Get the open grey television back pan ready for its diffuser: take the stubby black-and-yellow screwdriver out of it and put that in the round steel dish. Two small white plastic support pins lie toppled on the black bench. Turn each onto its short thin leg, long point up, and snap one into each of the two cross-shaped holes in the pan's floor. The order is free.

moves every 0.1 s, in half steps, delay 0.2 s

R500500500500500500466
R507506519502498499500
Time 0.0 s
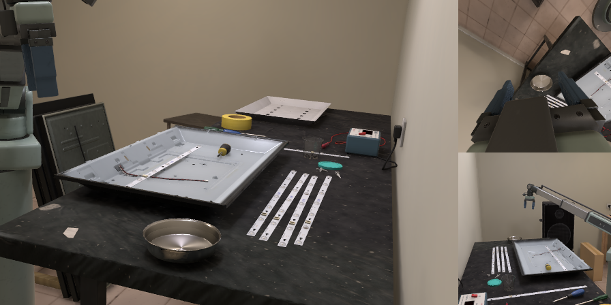C514 R429532444512599501453505588094e412484464

R516512545504496498500
R527520573506492499500
R531524591506490499500
R536528602508488498500
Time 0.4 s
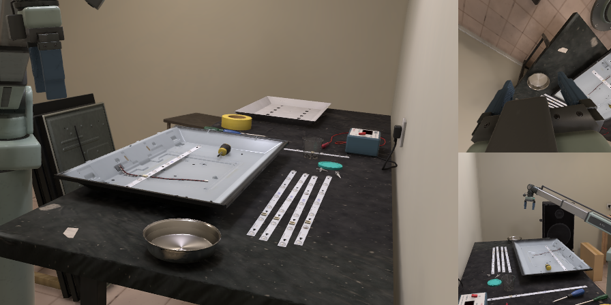C514 R433534452513599504451503587083e415487471

R537528604508488498500
R536528602507490497500
R537528604507490497500
R536528602510490498500
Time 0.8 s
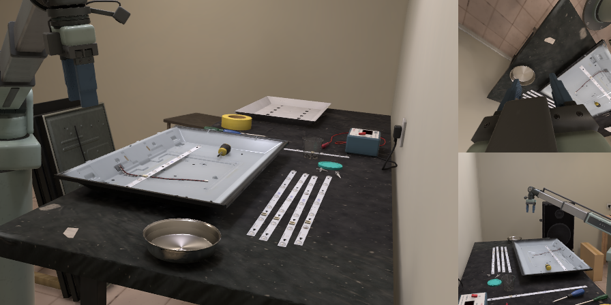C514 R440540475514599510444499583060e421493489

R538528606510488498500
R536526602507488497500
R537526604507490497500
R538528606509490496500
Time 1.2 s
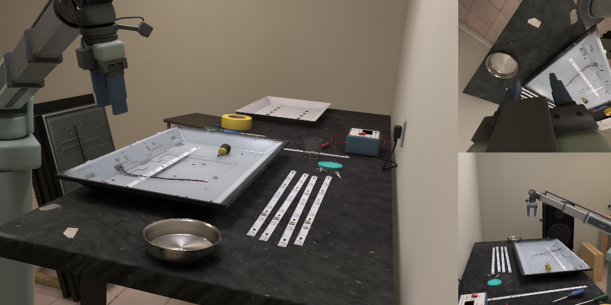C514 R447546494514598517438496578060e425498502

R536528602509490496500
R535526600507490497500
R537526604508488494500
R535528605508488494500
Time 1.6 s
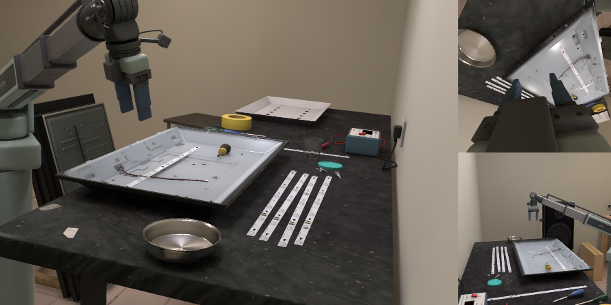C514 R456553519515596524431493572060e432506524

R538528606509490496500
R537528604507490497500
R536528602508490494500
R536528607508490494500
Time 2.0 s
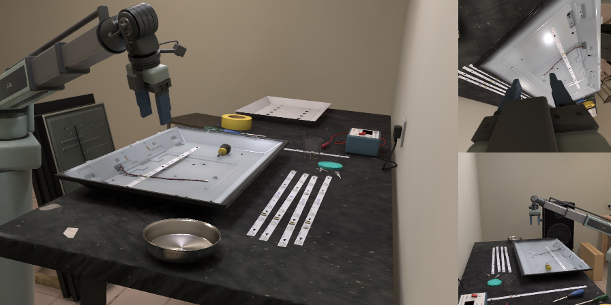C514 R464558541516594530425492566060e438513541

R537528604508490494500
R536526602508488494500
R536528602508490494500
R538528606508490494500
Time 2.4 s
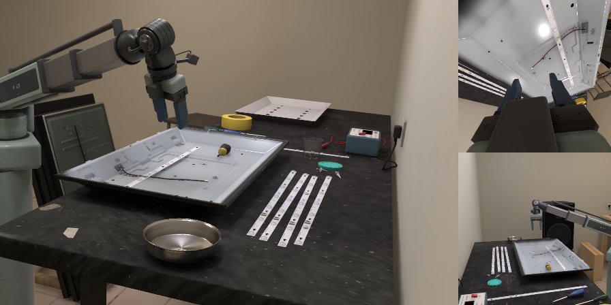C514 R472564564517591537420491559060e443520558

R536526602508490494500
R536526602508490494500
R536528602508490494500
R536528602508490494500
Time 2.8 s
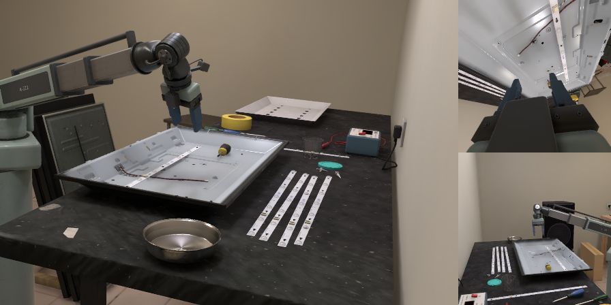C514 R480571587518588543415492553060e449527575

R537528604507490492500
R536526602507490492500
R537528604507490492500
R536528602507492492500
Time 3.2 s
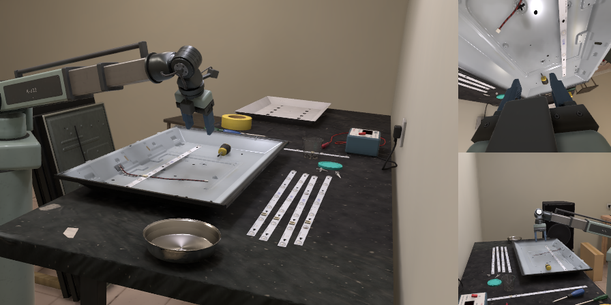C514 R487576606519585549412493546060e454532587

R536526602507492492500
R536526602507492492500
R535528600507490492500
R535526600507490492500
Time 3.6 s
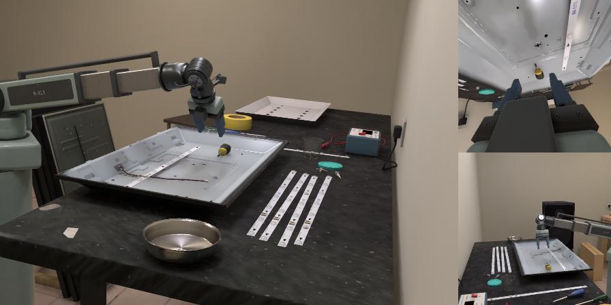C514 R496583631520581555408496539060e461541608

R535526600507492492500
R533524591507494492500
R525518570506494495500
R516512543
